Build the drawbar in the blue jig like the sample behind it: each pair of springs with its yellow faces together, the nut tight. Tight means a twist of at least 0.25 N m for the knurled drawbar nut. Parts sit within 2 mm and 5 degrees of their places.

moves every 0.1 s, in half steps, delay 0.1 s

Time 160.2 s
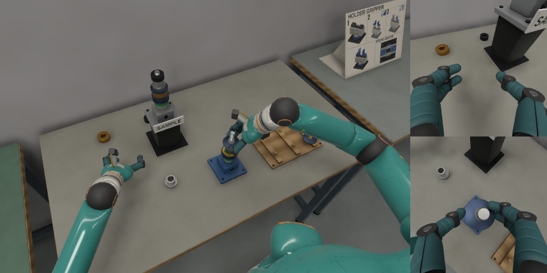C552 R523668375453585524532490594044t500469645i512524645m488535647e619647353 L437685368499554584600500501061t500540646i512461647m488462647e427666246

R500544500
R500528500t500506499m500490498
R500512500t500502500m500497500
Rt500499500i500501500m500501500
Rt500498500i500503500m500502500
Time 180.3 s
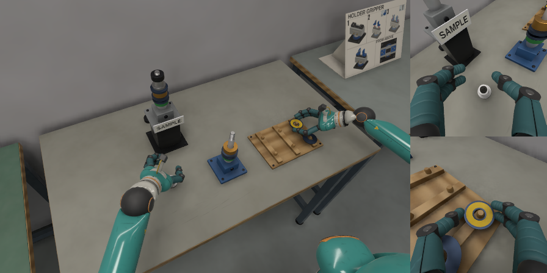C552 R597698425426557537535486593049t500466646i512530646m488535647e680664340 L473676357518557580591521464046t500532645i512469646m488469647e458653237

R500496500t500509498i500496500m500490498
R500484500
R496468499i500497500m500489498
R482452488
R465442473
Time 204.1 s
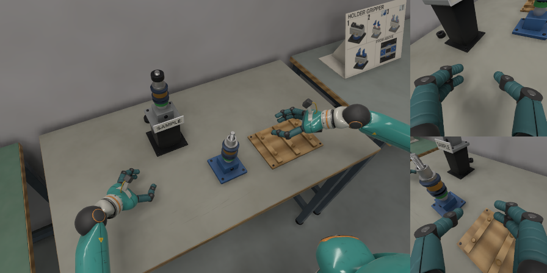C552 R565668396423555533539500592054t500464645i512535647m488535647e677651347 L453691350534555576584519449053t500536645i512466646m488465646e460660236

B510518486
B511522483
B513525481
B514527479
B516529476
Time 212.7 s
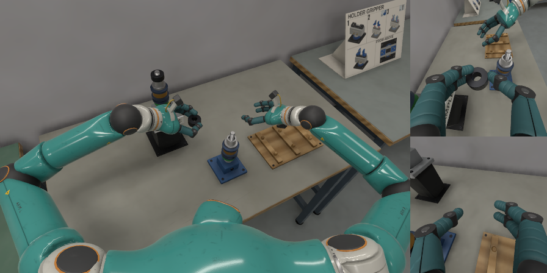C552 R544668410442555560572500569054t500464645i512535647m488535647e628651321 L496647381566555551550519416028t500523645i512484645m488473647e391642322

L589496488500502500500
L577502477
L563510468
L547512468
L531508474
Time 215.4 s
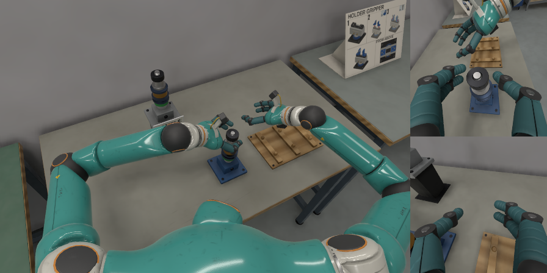C552 R544668410442555560572500569054t500464645i512535647m488535647e628651321 L523658375566555551550519415051t500535646i512469646m488465647e414651336

hold
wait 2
R495494495497500497500t500498500i500502500m500502500 L497484497
R489490485490500491500 L487470493
R481480475483502486500 L462462477
R475476465478502480500 L437466462498500500500
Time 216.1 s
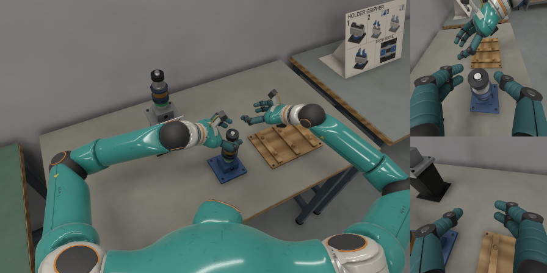C552 R543667408444559559572501569056t500463645i512536647m488536647e628649322 L521654375566555551550519415054t500536646i512466646m488465647e413649336

R472470461475502476500 L414478471495502497500
R471470458471502475500 L400492489491502494500
R470470460471504475500 L393500501488502491500
R470470460471504475500 L394502506488504491500
R471470458471502477500 L396502506487504493500
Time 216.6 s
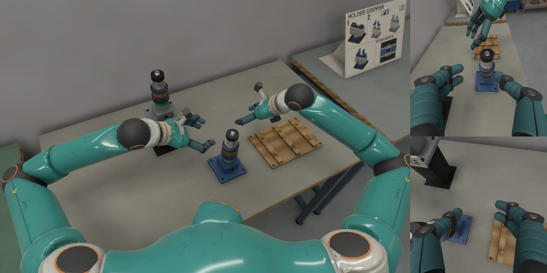C552 R536660397461581543575501566057t500462645i512537647m488536647e619637335 L498649369569555547549511414054t500536646i512466646m488465647e391644321

R473472459473502477500 L404502504489502493500
R472472461473502475500 L427502503491502494500
R470472460471502475500 L454500503
R469472458471502475500e434442534 L479500503499500498500
R472474461473502475500e441430523
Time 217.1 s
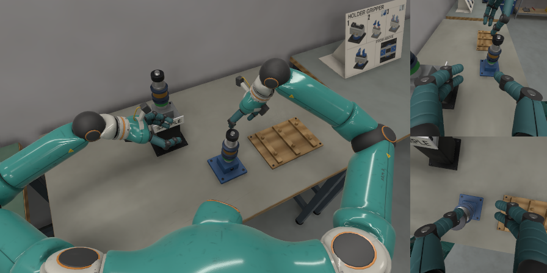C552 R529652385482596520577501564056t500463645i512537647m488537647e603625347 L476650370574554540548501412054t500536646i512466646m488465647e376640303

R476478463475502477500e447436516
R478490470479502483500e456450512 L500500500
R486510482488502489500e478470505
R495522495495500497500e499484498
R500516498e505492497
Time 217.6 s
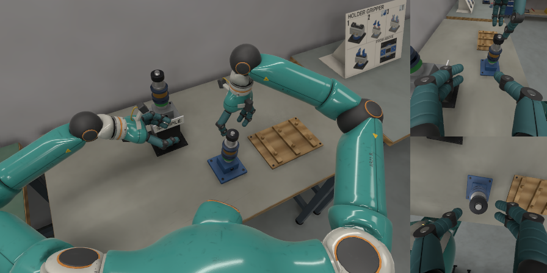C552 R523649376500600501578499562057t500462645i512537647m488537647e591611351 L475650370574554540548500412054t500536646i512466646m488465647e376640302

R502508500
hold
hold
R500508500
R500518500
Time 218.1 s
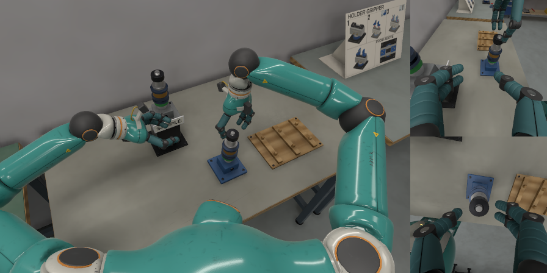C552 R523652376500600500578500562057t500462645i512537647m488537647e591610351 L475650370574554540548500412054t500536646i512466646m488465647e376640302

R501522502
R500520502502494500500
R500512500502462500500
R500504500500426500500
R500500500500410500500
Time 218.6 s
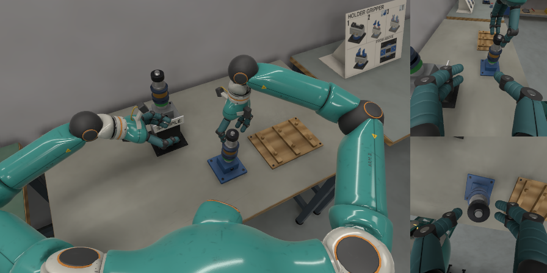C552 R523656376500600500570500571057t500462645i512537647m488537647e592613351 L475650370574554540548500412054t500536646i512466646m488465647e376640302

R500500500500408500500t500504500i500496500m500496500
R500500500500408500500t500505500i500495500m500495500e502492499
R500500500500414502500t500501500i500499500m500499500e503480495
R502498500500446502500t500506499i500495499m500495499
Rt500502500i500498500m500498500
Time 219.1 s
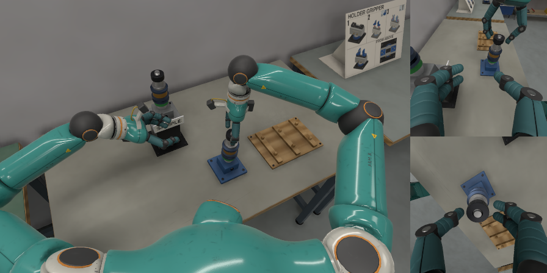C552 R523656376500600500493500600051t500465646i512534647m488533647e592612351 L475650370574554540548500412054t500536646i512466646m488465647e376640302

Rt500507499i500494499m500495499
R498500500500500500500t500502500i500498500m500498500
Rt500510500i500490500m500490500
Rt500499501i500489501m500489501
Rt500500501i500496500m500496500
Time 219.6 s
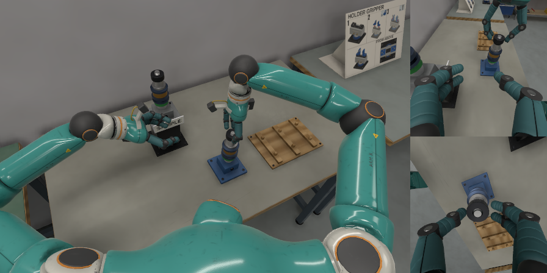C552 R523656376500600500484500599040t500471645i512528646m488528646e592612351 L475650370574554540548500412054t500536646i512466646m488465647e376640302

Rt500506498i500500499m500500499
Rt500516495i500496497m500495497
R500500500500508498500t500522492i500489496m500489496
R500500502500544498500m500488496
R499500504500584500500t500521493i500486496m500485496
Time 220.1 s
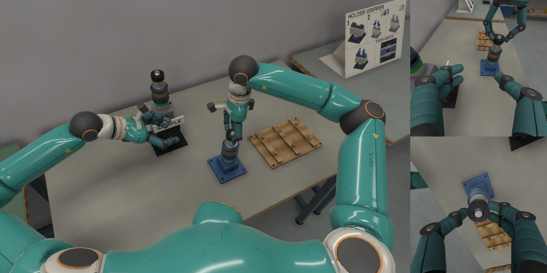C552 R523656376500600500486500599032t500474645i512523645m488524646e592612351 L475650370574554540548500412054t500536646i512466646m488465647e376640302

R501498504500602500500
R501498502500606500500
R500500502500608498500
R500500502500606498500
R500500502500604500500
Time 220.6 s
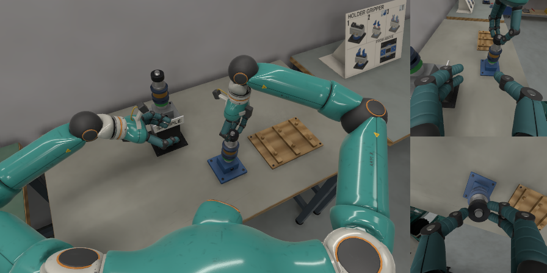C552 R523656376500600500569500572031t500475645i512522645m488523646e592610350 L475650370574554540548500412054t500536646i512466646m488465647e376640302

R500500502500606500500e503484497
R500500500500606500500
R500500500500606500500
R500500500500604500500m500484495
R500500500500604498500
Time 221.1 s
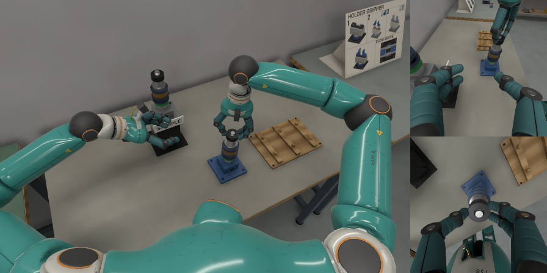C552 R523656376500600500598500481031t500475645i512523646m488524646e593607350 L475650370574554540548500412054t500536646i512466646m488465647e376640302

R498500500500606498500
R498500500500606500500
R498500500500604500500e501484496
R498500500500604500500
R498500501500606500500
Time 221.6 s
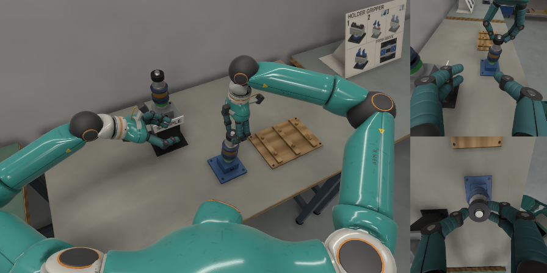C552 R524656376500600500538500407031t500475645i512523646m488524646e593603349 L475650370574554540548500412054t500536646i512466646m488465647e376640302

R498500501500606500500
R496500501500606500500
R496500501500604500500
R496500501500604500500
R495500503500606500500e497480495
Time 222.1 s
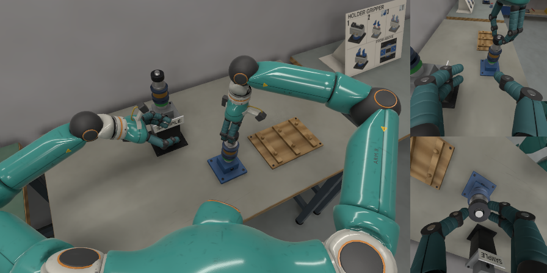C552 R524657376500600500443500418031t500475645i512523646m488524646e593600348 L475650370574554540548500412054t500536646i512466646m488465647e376640302

R495500503500606500500
R497500503500598500500t500515495i500489497m500488496
R497500503500562500500t500505499i500496499m500496499
R497500503502516500500t500499500i500501500m500501500
R497500503502460500500t500498500i500502500m500502500
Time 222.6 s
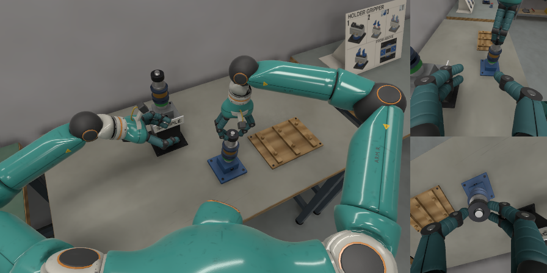C552 R524657376500600499400500490032t500474645i512523646m488524646e592596347 L475650370574554540548500412054t500536646i512466646m488465647e376640302

R499500504500416500500t500498499i500504500m500504500
R500500502500396500500t500497500i500504500m500505500
R500500500500394500500t500497500i500504500
R500500500500394500500t500498500
R500500500500394502500t500499500i500502500m500502500
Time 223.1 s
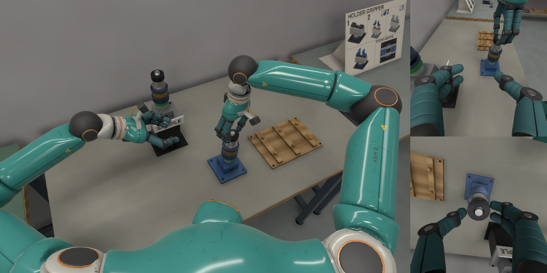C552 R523656376500600500431500428041t500470645i512528646m488528646e592599348 L475650370574554540548500412054t500536646i512466646m488465647e376640302

R500502500500396502500t500499500i500502500e502510500
R500500500500396500500
R500500500502394500500
R500502500500394500500
R500500500500394500500
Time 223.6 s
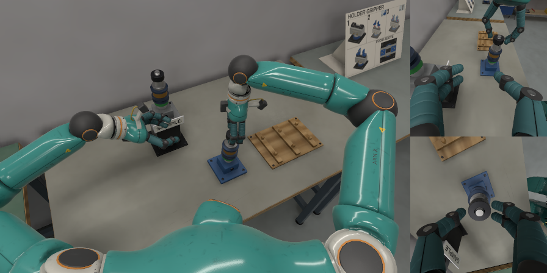C552 R523657376500600500523500403045t500468645i512530646m488530646e592603349 L475650370574554540548500412054t500536646i512466646m488465647e376640302

R500500500500394502500i500501501
R500500500500394502500
R500500500500396500500
R500500500502396500500
R500500500502394500500e501504502
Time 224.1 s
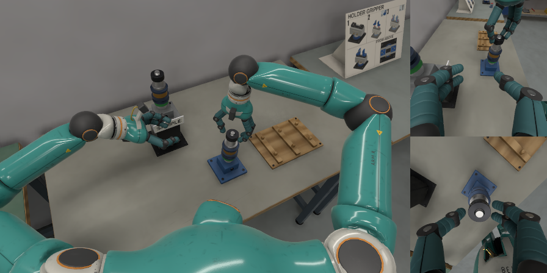C552 R523656376500600500594500467045t500468645i512531647m488530646e592607350 L475650370574554540548500412054t500536646i512466646m488465647e376640302

R500500500500394500500
R500500500500394500500
R500498500500394502500
R500502500500396502500
R500502500500396500500
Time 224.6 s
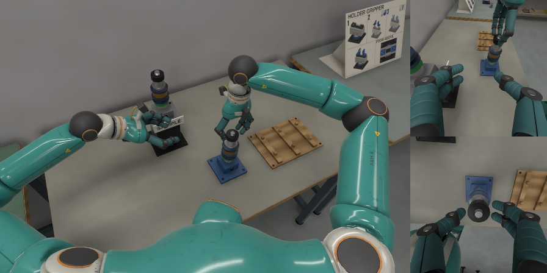C552 R523656376500600500578500562045t500468645i512531647m488530646e592609350 L475650370574554540548500412054t500536646i512466646m488465647e376640302

R500500500500394500500
R500500500500394500500
R500500500500394500500
R500500500500394502500e500502500
R500500500500396502500
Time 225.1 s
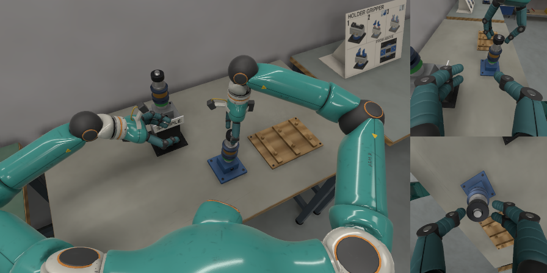C552 R523656376500600500490500599045t500468645i512531647m488530646e592612351 L475650370574554540548500412054t500536646i512466646m488465647e376640302

R500500500500396500500
R500502500500402500500t500503501i500495500m500497501
R500500500500440500500t500511501i500487500m500489501
R500500500500480500500t500512500m500489500
Rt500502499i500499499m500499499
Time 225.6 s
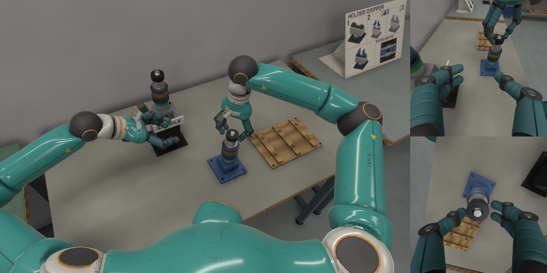C552 R523657376500600500419500558039t500471646i512527647m488528647e592614351 L475650370574554540548500412054t500536646i512466646m488465647e376640302

Rt500508496i500497497m500498498
Rt500516493i500491495m500492496
Rt500520492i500487496m500488496
R498498501502508500500
R498496501502544500500t500521493i500485496m500487496
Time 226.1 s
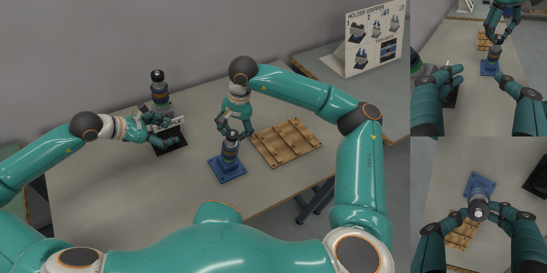C552 R524657376500600500418501557032t500474645i512523645m488523645e592614351 L475650370574554540548500412054t500536646i512466646m488465647e376640302

R498496501500584500500
R498498501500604500500m500487496
R498498501500608500500i500486496
R498498501500606500500
R498498501500606500500
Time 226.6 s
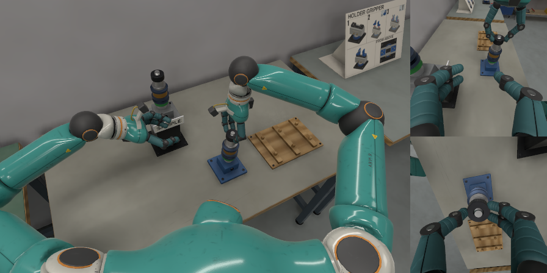C552 R524657376500600500476500597031t500474645i512523646m488522645e592613351 L475650370574554540548500412054t500536646i512466646m488465647e376640302

R498498501500608500500e499484498
R497498503500608500500
R497498503500608498500
R497498503500608498500
R497498503500606500500
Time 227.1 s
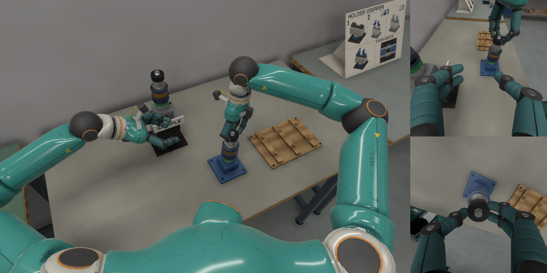C552 R524657376500600500568500573031t500474645i512523646m488522645e592610350 L475650370574554540548500412054t500536646i512466646m488465647e376640302

R499498504500608500500
R499498504500608500500
R499498504502608500500
R499498504502608499500e501480496
R499498504500608498500i500485495m500485495
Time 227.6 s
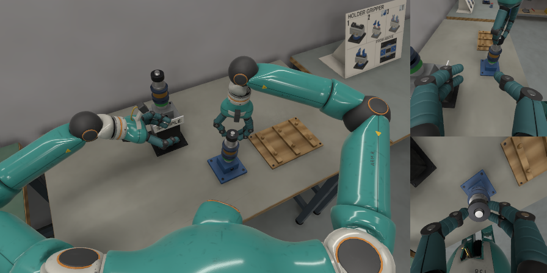C552 R523657376500600500598500482031t500475645i512523646m488523646e593608350 L475650370574554540548500412054t500536646i512466646m488465647e376640302

R499498504500608500500
R500498502500606500500
R500498502500606500500
R500498502500608500500
R500498502500606500500
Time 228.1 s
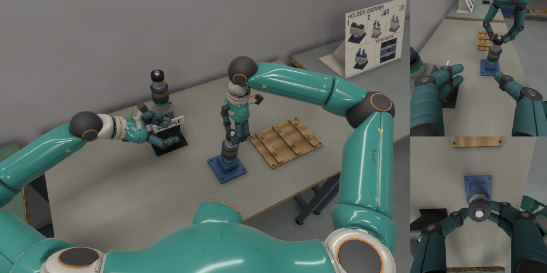C552 R523657376500600500538500408031t500475645i512524646m488523646e592604349 L475650370574554540548500412054t500536646i512466646m488465647e376640302

R500498502500606500500
R500498500500606500500e499478494
R500498500500606500500
R498498500500606498500
R498498501500604498500
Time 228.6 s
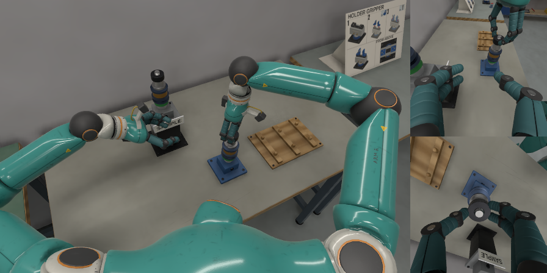C552 R524657376500600500442500418031t500475645i512524646m488523646e593600348 L475650370574554540548500412054t500536646i512466646m488465647e376640302

R498498501500604500500
R498498501500598500500t500515496i500488497m500488497
R498498501500562500500t500505499i500496499m500496499
R498498501500516500500t500499500i500501500m500501500
R498498501500460500500t500499499i500503500m500503500
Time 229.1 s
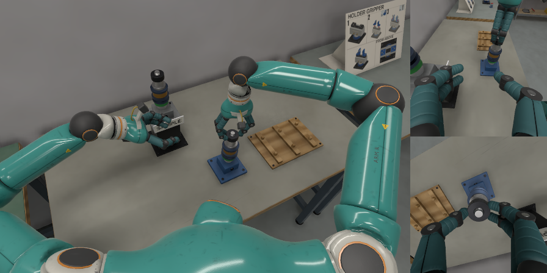C552 R524657376500600500401500490032t500474646i512523646m488523646e592597347 L475650370574554540548500412054t500536646i512466646m488465647e376640302

R498498501500416502500t500498499i500504500m500504500
R500500500500398502500t500497500i500504500m500505500
R500502498500394500500
R500502498502394500500t500498500i500503500
R500500500500394500500m500502500e501508502
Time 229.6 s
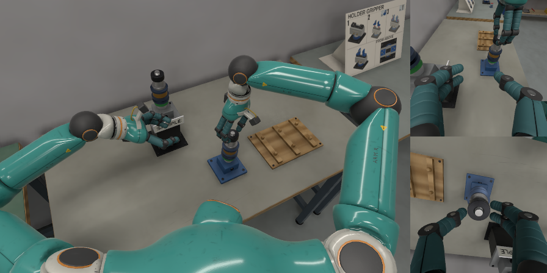C552 R523657376500600500431500428041t500470645i512528646m488528646e592600348 L475650370574554540548500412054t500536646i512466646m488465647e376640302

R502500500500396500500t500499500
R500500500500396500500i500501500
R500500500500394502500m500501500
R500500500500394502500t500499500m500501500
R500500500500394500500m500501501
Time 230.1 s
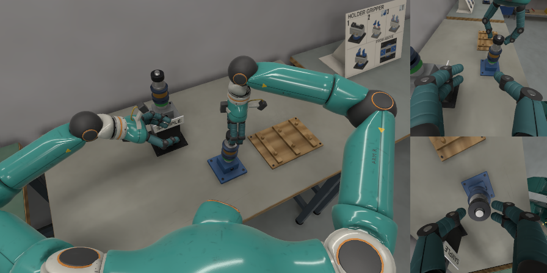C552 R523657376500600500524500403044t500469645i512530646m488530646e593603349 L475650370574554540548500412054t500536646i512466646m488465647e376640302

R500500500502394500500
R500500500502396500500
R500500500500396500500e500506500
R500500500500394500500
R500500500500394500500
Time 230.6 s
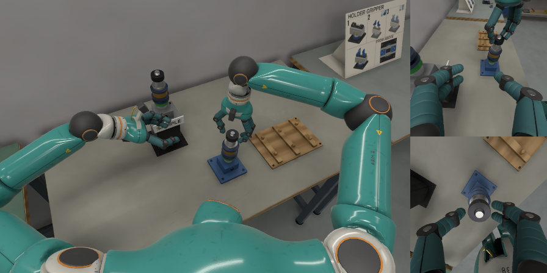C552 R523657376500600500594500467046t500468645i512530646m488531647e593607350 L475650370574554540548500412054t500536646i512466646m488465647e376640302

R500502500500394500500
R500500500500394502500
R500500500500394502500
R500500500500396500500
R500500500500396500500
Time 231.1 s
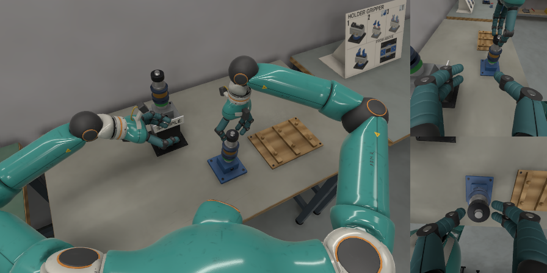C552 R523657376500600500578500562046t500468645i512530646m488531647e593610350 L475650370574554540548500412054t500536646i512466646m488465647e376640302

R500500500500394500500
R500500500500394500500e500502500
R500500500500394502500
R500500500500394502500
R500500500500394500500
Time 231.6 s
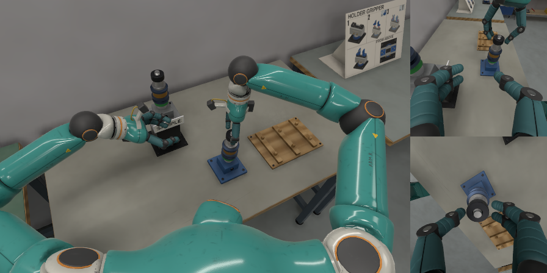C552 R523657377500600500490500600046t500468645i512530646m488531647e592612351 L475650370574554540548500412054t500536646i512466646m488465647e376640302

R500500500500396500500
R500500500500404500500t500504500i500496500m500496500
R500500500500440500500t500512500i500489500m500488500
Ri500489500m500488500
Rt500501500i500501500m500500499
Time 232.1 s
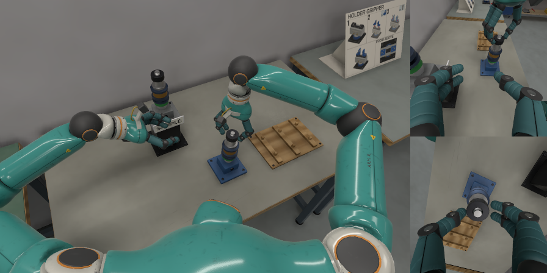C552 R523657376500600500419500558039t500471645i512527646m488527647e592614351 L475650370574554540548500412054t500536646i512466646m488465647e376640302

Rt500506497i500498498m500498498
Rt500515494i500491496m500492496
Rt500520493i500487496m500487496
R498498501501508502500t500519493
R498498501502544500500t500521492i500486496m500486496
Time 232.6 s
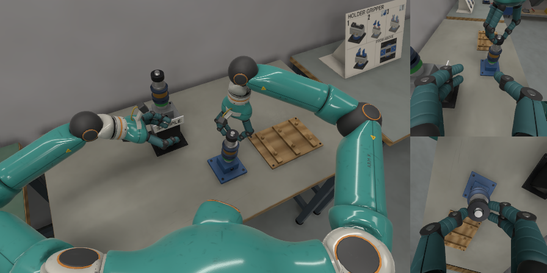C552 R524657376501600500418501557032t500474645i512523645m488523645e592614351 L475650370574554540548500412054t500536646i512466646m488465647e376640302

R498498501500584500500
R498498501500602500500
R498498501500606500500
R498498501500608500500e500484498
R498498501500608500500
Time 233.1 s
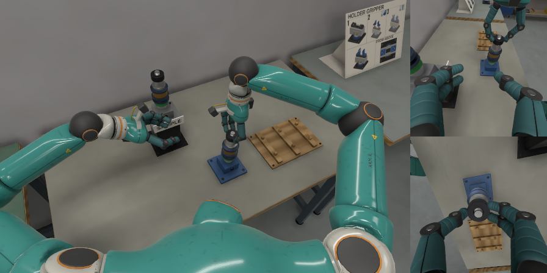C552 R524657376500600500475500597031t500474645i512523645m488522645e592613351 L475650370574554540548500412054t500536646i512466646m488465647e376640302

R498498501500608500500
R497498503500606500500
R497498503500606498500
R497498503500608498500
R497498503500608500500
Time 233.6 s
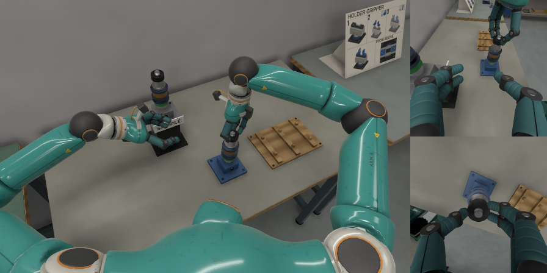C552 R524657376500600500568500573031t500474645i512523645m488522646e592610350 L475650370574554540548500412054t500536646i512466646m488465647e376640302

R497498503502608500500
R499498504502608500500
R499498504500608500500e501482496
R499498504500608500500
R499498504500606500500
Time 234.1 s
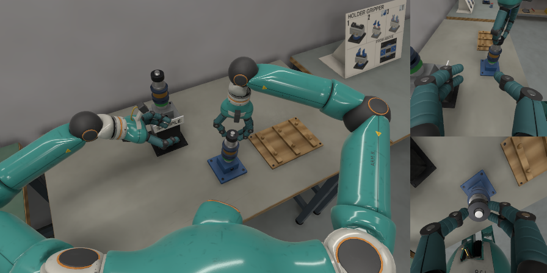C552 R523657376500600500598500482031t500475644i512523645m488523646e593607350 L475650370574554540548500412054t500536646i512466646m488465647e376640302

R499498504500606500500
R499498504500608500500
R500498502500608498500
R500498502500608498500
R500498502500606500500
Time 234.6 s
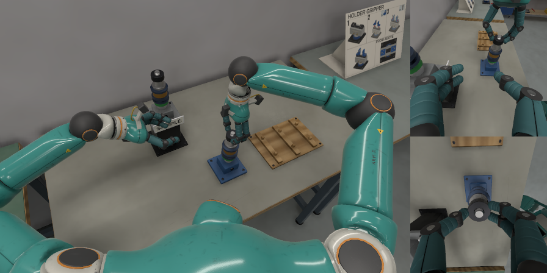C552 R523657376500600500538499408031t500475644i512524646m488523646e592604349 L475650370574554540548500412054t500536646i512466646m488465647e376640302

R500498502502606500500
R500500502500606498500e499480496
R500498502500606500500
R500498500500606500500
R498498500500606500500t500519494i500484496m500484495
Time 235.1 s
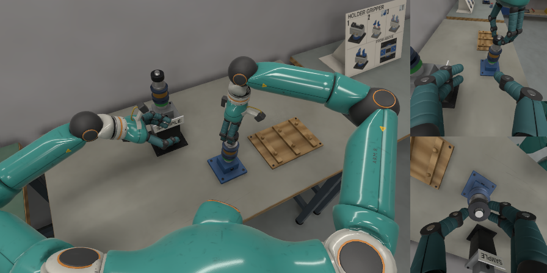C552 R523657376500600500443500418031t500475644i512524646m488523646e592600348 L475650370574554540548500412054t500536646i512466646m488465647e376640302

R498500501500604498500
R498500501500598498500t500515496i500488497m500488497
R498500501500562500500t500505498i500496499m500496499
R500500502500516500500t500500499i500502500m500502500
R500500502500460500500t500499499i500503500m500503500
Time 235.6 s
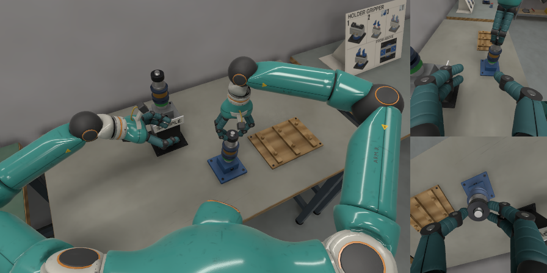C552 R523657376500600500400500490032t500473645i512523646m488522646e592597348 L475650370574554540548500412054t500536646i512466646m488465647e376640302

R500500500500416500500t500498500i500504500m500504500
R500500500500398500500t500498500i500504500m500504500
R500500500500394502500t500498500e501508502
R500500500500394502500m500504500
R500500500500394500500t500498500i500502500
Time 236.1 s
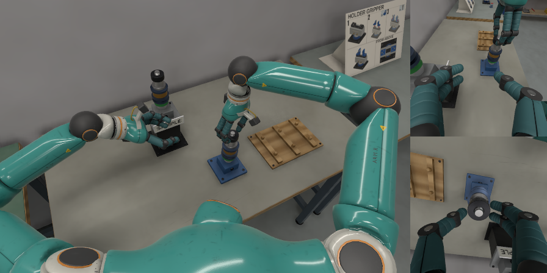C552 R523657377500600500431500428040t500470645i512528646m488527646e592600348 L475650370574554540548500412054t500536646i512466646m488465647e376640302

R500500498500394500500m500503500
R500500500500394500500t500499501
R500500500502394500500t500499501
R500500500500396502500
R500500500500396502500i500501500
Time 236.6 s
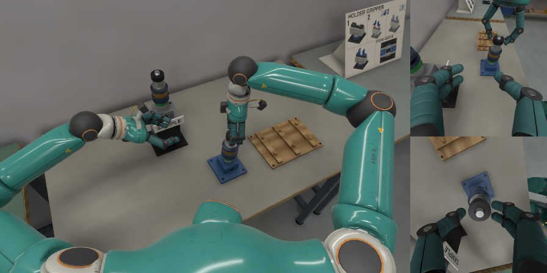C552 R523657376500600500524500403045t500468645i512530646m488530646e593604349 L475650370574554540548500412054t500536646i512466646m488465647e376640302

R500502500500394500500
R500500500502394500500
R498500500500394502500e500506500
R500500500500396500500
R500500500500396500500
